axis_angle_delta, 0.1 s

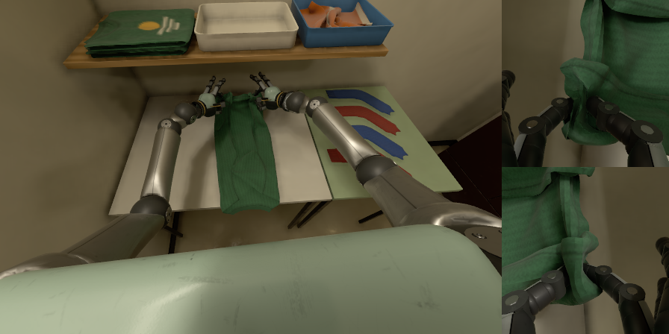R 811 -110 939, 75 54 -38, 47 -3 88, 0, tips 0 -18 142, 23 78 145, 0 -1 145, -23 86 142. L 805 50 935, 77 -51 -38, -47 -3 -88, 0, tips 0 9 143, 23 -78 145, 0 -8 147, -23 -89 140. Base. Head -6 59. Camera 126 -8 1456, 51 -6 -86, -11 -99 0

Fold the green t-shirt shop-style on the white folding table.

right position: -1.8 -0.2 1.3; rotation: -0.10 -0.98 0.18 3.0; gripper: 0.0; thumb: 0.0 2.7 -1.4; index: 0.0 0.0 0.0; middle: 0.0 -3.9 -3.6; ring: 0.0 0.1 0.0
left position: -1.8 -0.1 1.3; rotation: 0.10 -0.98 -0.19 2.9; thumb: 0.0 -3.0 -1.9; index: 0.0 0.0 0.0; middle: 0.0 4.6 -3.8; ring: 0.0 -0.1 0.0
base: 0.0 0.0 0.0
